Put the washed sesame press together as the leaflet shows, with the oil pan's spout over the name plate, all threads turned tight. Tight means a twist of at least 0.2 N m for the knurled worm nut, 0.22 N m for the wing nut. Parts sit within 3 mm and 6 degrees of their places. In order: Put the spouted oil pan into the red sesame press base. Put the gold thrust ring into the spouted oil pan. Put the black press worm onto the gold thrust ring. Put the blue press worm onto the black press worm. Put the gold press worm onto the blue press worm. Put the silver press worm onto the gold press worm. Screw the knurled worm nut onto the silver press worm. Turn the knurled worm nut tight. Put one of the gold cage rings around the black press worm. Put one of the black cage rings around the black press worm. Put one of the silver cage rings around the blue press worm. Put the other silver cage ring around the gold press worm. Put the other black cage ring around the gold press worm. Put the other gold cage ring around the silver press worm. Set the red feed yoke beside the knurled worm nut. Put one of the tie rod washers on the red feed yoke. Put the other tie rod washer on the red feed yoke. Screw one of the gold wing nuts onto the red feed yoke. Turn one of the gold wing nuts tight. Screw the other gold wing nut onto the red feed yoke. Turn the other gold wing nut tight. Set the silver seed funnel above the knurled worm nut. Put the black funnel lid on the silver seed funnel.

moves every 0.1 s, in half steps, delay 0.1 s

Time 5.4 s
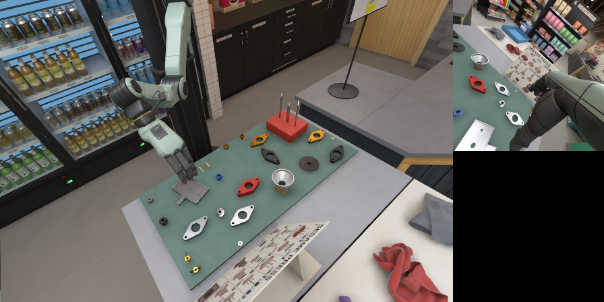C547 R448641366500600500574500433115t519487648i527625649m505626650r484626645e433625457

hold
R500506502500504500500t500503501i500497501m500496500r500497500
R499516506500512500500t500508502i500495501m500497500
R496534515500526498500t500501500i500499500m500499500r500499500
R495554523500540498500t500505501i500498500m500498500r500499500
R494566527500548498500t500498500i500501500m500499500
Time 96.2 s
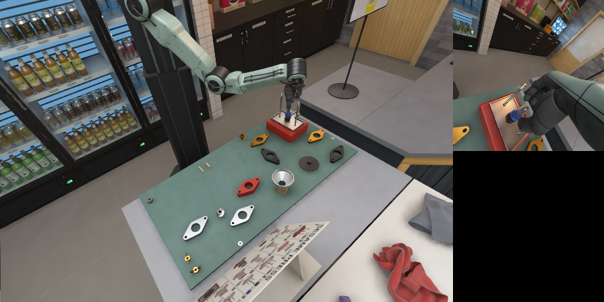C547 R560665476501600500528500596042t519526649i531586650m508587650r486549580e478629475

R493458430502518502500
R477492432502524502500
R461516453504528501500
R447532479504532499500
R437540498502534498500
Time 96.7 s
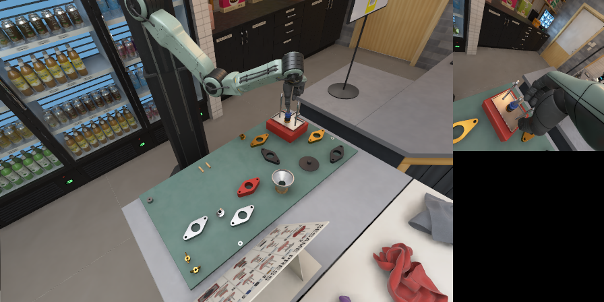C547 R555656462500600502544498590042t519526649i531586650m508587650r486549580e475630469

R432546507502534498500
R432548507502536500500
R430548505502536500500
R430546505504534499500
R430546505504534499500
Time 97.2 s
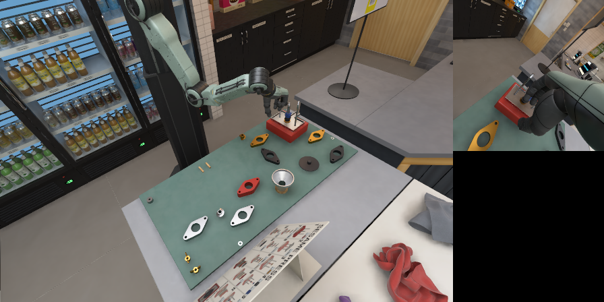C547 R537668463503600503572495569042t519525649i531586650m508587650r486549580e450647478

R430548507502534498500
R430548507502534498500
R430546507502536500500
R430546505502536500500
R430548507502534500500
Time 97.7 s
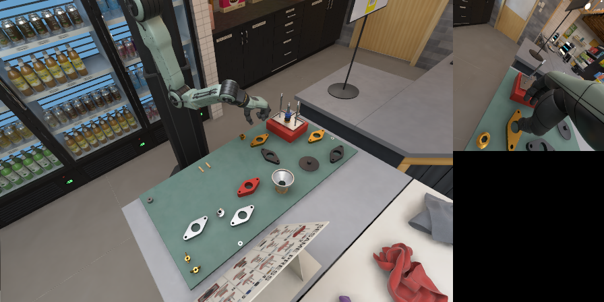C547 R518681465507600505591492541042t519525649i531586650m508587650r486549580e424656493

R432546507502532500500
R440540506502530498500
R456530504502524498500
R472520502500514500500
R486510502500506502500
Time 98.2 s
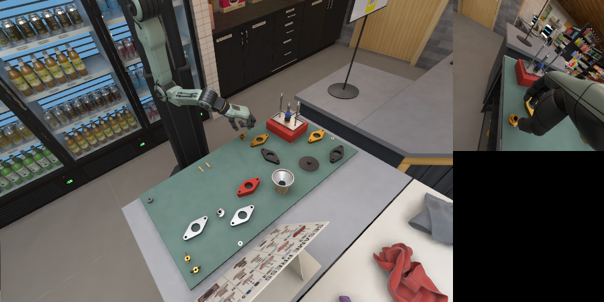C547 R501692466510599505599489512042t519525649i531586650m508587650r486549580e403656510

hold
hold
hold
hold
R502514500
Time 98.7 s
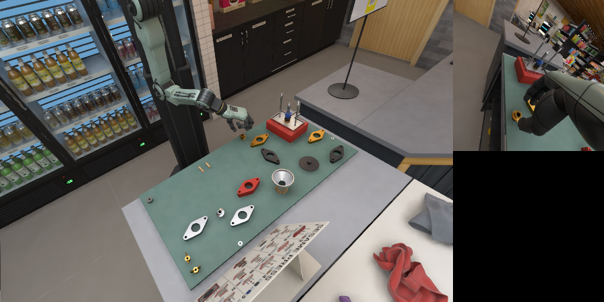C547 R499693466509599505599490510042t519525649i531586650m508587650r486549580e401655512

R502528502
R500542502500502500500
R500550502
R500542502
R500528500
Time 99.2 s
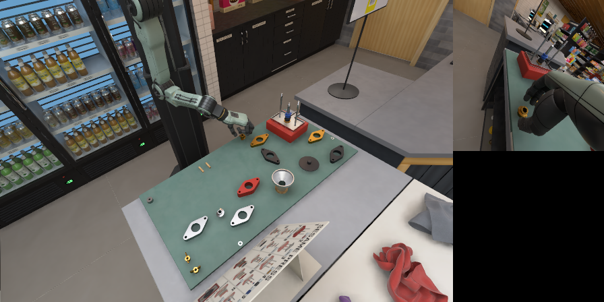C547 R500703467509599505599490509042t519525649i531586650m508587650r486549580e400655512

R500514500
hold
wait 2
Rt500504500i500497500m500497500
Rt500506500i500495500m500495500
Rm500495500
